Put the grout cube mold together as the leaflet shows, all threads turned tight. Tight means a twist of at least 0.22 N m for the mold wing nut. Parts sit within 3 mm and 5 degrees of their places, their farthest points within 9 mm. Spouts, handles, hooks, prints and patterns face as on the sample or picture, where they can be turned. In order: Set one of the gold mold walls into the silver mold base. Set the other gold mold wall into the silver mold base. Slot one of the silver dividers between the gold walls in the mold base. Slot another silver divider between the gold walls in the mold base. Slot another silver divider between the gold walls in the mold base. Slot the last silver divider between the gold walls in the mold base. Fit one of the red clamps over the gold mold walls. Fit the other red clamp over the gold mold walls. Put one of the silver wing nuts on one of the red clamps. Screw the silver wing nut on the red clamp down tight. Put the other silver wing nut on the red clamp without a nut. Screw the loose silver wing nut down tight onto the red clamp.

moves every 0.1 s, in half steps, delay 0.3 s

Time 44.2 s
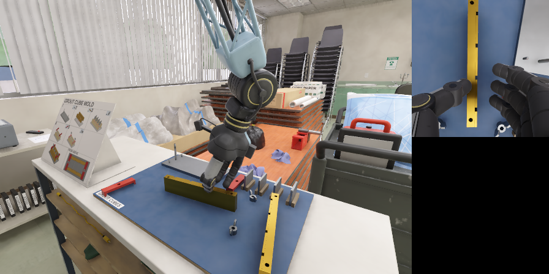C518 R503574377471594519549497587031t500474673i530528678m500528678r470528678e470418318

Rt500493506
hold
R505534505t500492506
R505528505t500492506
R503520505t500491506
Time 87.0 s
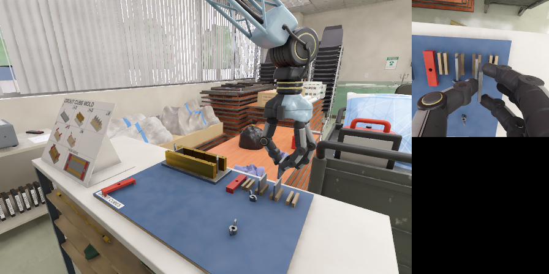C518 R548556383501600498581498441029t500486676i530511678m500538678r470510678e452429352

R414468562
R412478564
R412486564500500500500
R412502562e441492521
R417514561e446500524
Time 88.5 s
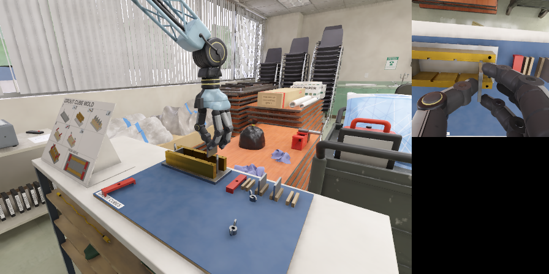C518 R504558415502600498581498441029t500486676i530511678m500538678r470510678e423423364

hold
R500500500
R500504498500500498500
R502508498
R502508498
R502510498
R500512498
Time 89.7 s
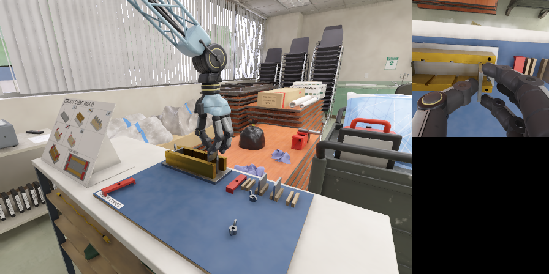C518 R504563415503600498581497441029t500486676i530511678m500538678r470510678e424425365

R502512498
R502506498
hold
hold
hold
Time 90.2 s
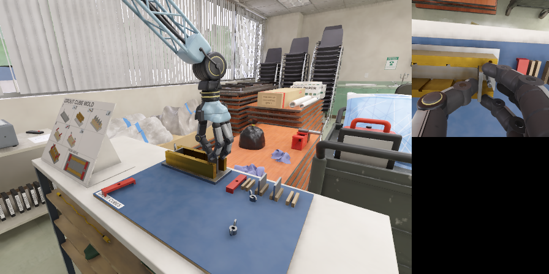C518 R505567414503600499581497441029t500486676i530511678m500538678r470510678e425428366

Rt500502500i500506499r500506499
Rt500504500i500508501r500508501
Rt500505500i500514504r500514504
Rt500507499i500514504r500514504
Rt500508498i500514503r500514503
Rt500508497i500515503r500515503
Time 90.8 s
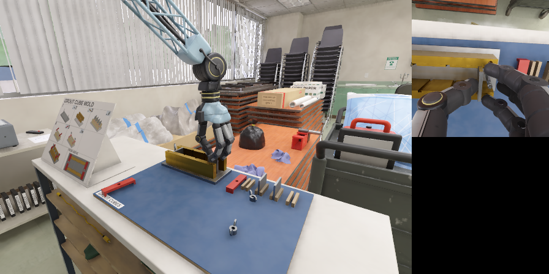C518 R505567415503600499581497441029t500486677i530518679m500538678r470518679e425428366

Rt500508496i500515502r500515502
Rt500507495i500515502r500515502
Rt500506494i500515501r500515501
Ri500515500r500515500
Rt500505495i500515500r500515500
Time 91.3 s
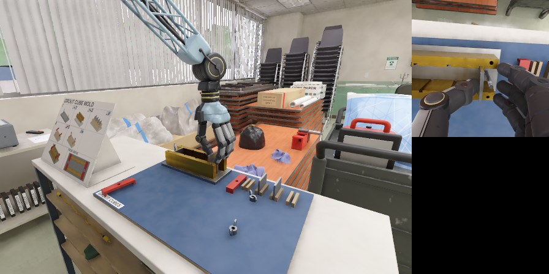C518 R504568415503600499581497441027t500488676i530540684m500538678r470540683e425428366

Rt500505497i500515499r500515499
R503498496t500505499i500515498r500515498
R503504496t500505502i500515498r500515498
R503510496t500509501i500515497r500515497
R503520496t500510501i500515497r500515497
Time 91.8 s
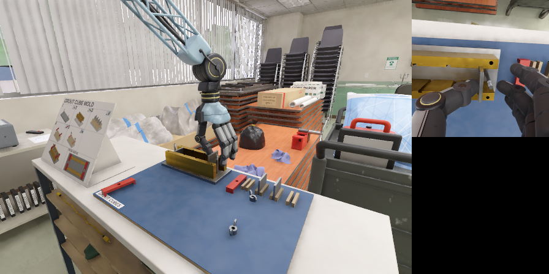C518 R504568415503600499581497441028t500487674i530563683m500538678r470562683e425428366

R503528496t500508500i500515496r500515496
R505530497t500506499i500515495r500515495
R505526497t500504497i500515495r500515495
R505518497t500502494i500514494r500514494
R503512496t500497496i500514494r500514494
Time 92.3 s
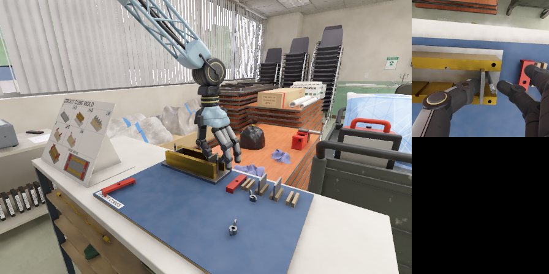C518 R504573415503600499581497441026t500489678i530585679m500538678r470585678e426430368

R503506496t500495496i500514493r500514493
R503502496t500497496i500514492r500514492
Rt500500497i500513491r500513492
Rt500504500i500513491r500510494
Rt500510501i500509494r500507496
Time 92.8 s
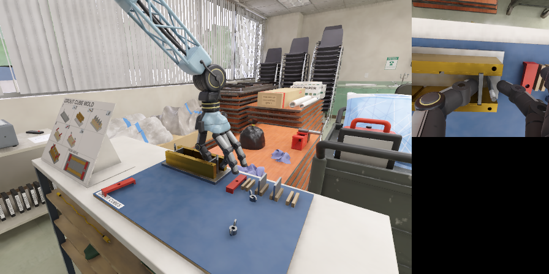C518 R505575414503600498581496441031t500484674i530607669m500538678r470606669e427432368

R500498500r500505497
R498496500t500510501i500504497r500505497
R500486500t500510500i500505496r500505496
R500472500t500508501r500505496
R500454500t500506500i500504497r500505496
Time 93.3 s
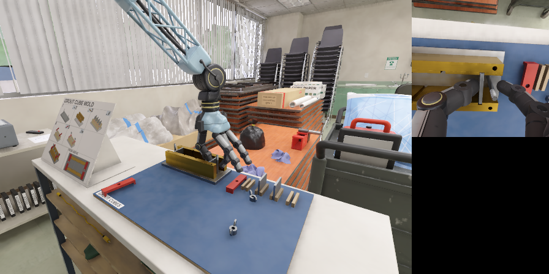C518 R504575415503600499581497441026t500489675i530620660m500538678r470619661e427431368

R503440496t500503498i500503498
R512436490t500498496
R522444482502500498500t500495499
R541462469507500495500t500494500r500501499
R558480454509500494500i500501499
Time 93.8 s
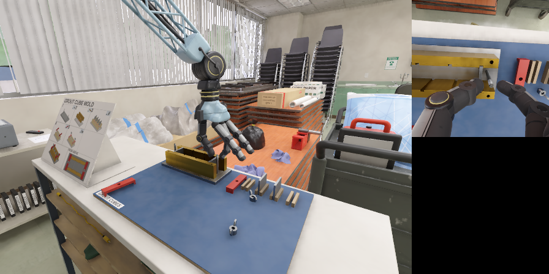C518 R505563414503600499581496441022t500493676i530627655m500538678r470625656e425425365

R574498443512500492500
R584510437514500491500e552490465
R587518434514500491500e559494461
R587520434514500489500
R587524434514500489500
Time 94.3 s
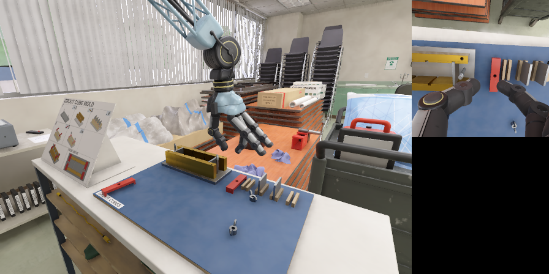C518 R520559403509599507581497441027t500488676i530626656m500538678r470626655e433420356

R585526433514500489500
R577526442512500490500
R565522450512502492500
R545516466
R529510477505500497500
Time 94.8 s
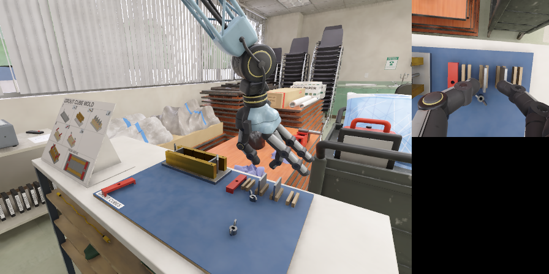C518 R542565387518597519581497441028t500487676i530626656m500538678r470626655e451420343

R512506490503500496500
hold
hold
hold
R502500500t500492500m500491500
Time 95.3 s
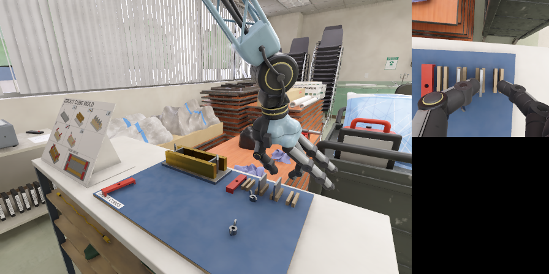C518 R549568382521595523580497440028t500487676i530626656m500538678r470626655e458420337

Rm500492501
Rm500492501
Rm500492500
Rm500491499
Rm500490499
hold
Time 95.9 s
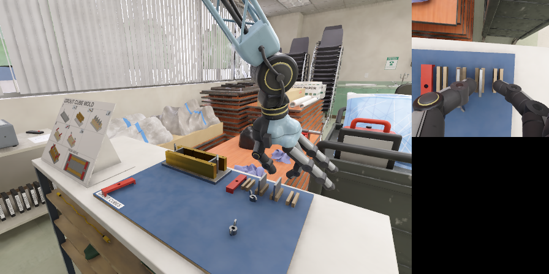C518 R550568382521595523580497440027t500480676i530626656m500530679r470626655e458420338

Rm500495500
Rm500498500
hold
hold
R500504498
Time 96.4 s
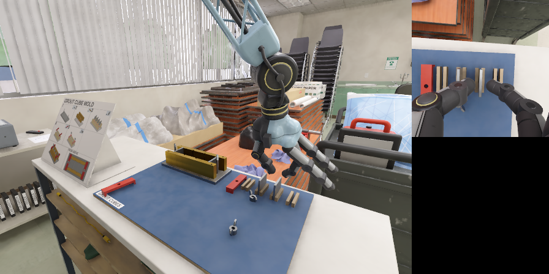C518 R549568382521595523580497440016t500480676i530626656m500519678r470626655e458420338

R500510498
R501520496502498502500
R500528498
R500534498
R500534500
R500526500
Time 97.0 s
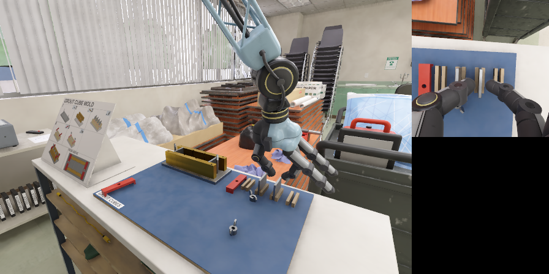C518 R550572381520595523581498441016t500480676i530626656m500519678r470626655e461422337

R500514500
R498506500
hold
hold
hold
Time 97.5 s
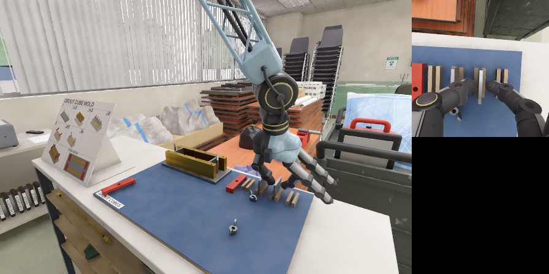C518 R550577381520595524581498441016t500480676i530626656m500519678r470626655e463425337

Rt500508500m500491499
hold
Rm500491499
Rm500495499
Rt500504500m500493498
Rt500505499m500490496
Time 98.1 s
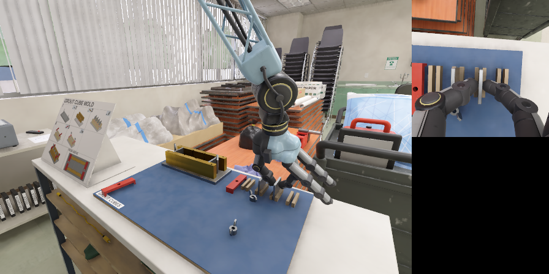C518 R550577381520595524581498441003t500485676i530626656m500512678r470626655e463425337

Rt500507499m500488495
Rt500507498m500487494
Rt500508498
Rt500508497
hold
hold
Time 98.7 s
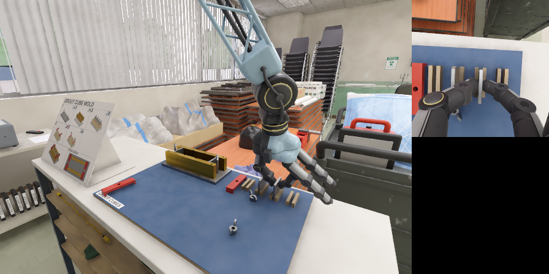C518 R550577381520595524581498441001t500487677i530626656m500511678r470626655e463425337

R500492500
R500482500
R500464500
R498450502
R488440510
R474438519
R457442534
